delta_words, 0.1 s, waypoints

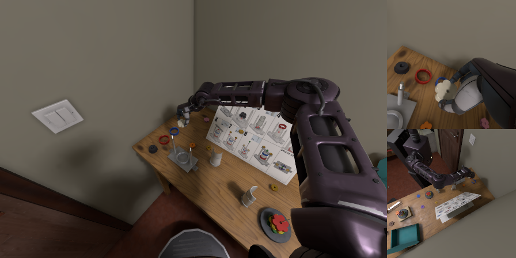R -51 408 433, -14 98 -13, -64 1 77, 21, tips 12 16 104, 13 62 105, 5 37 52, -8 35 47, -18 35 43. Base. Camera 572, 0 73 69, 100 0 0

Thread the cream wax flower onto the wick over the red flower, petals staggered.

R right 4 up 3 near 4 tipaway 0 close 15t501513497i501487497m500500500r500500500l500500500 B447473444
